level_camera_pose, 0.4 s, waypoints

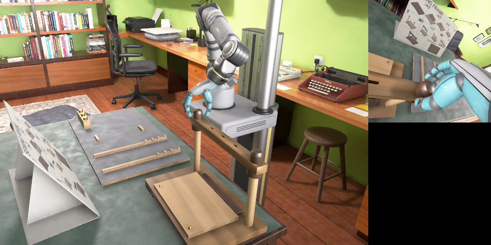R 45 374 886, 0 100 0, -100 0 8, 41, tips 12 13 104, 20 66 105, 5 66 105. Base. Camera 620, 0 42 91, 100 0 0
R511594472500600500400500508041t500500500i500500500m500500500 B500500500

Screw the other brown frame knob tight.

R511594471501600500405500469040i500499500m500501500
